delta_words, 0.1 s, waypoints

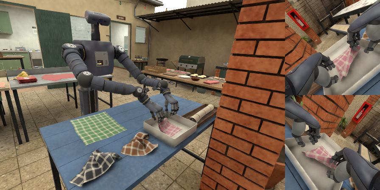R 121 445 838, 19 98 6, 89 -15 -43, 25, tips 15 26 124, 21 67 125, 4 67 125, -12 67 121, -28 69 109. L 213 446 933, -2 98 -18, -57 14 81, 25, tips 15 -27 124, 21 -67 125, 4 -67 125, -12 -67 122, -28 -70 109. Base. Camera 529, 1 32 95, 100 -4 0

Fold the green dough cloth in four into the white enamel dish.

R left 15 up 26 ccw 1 close 1t500500500m500500500r500500500l500500500 L left 5 up 26 away 9 tipaway 0t500500500i500500500m500500500r500500500 B500500500
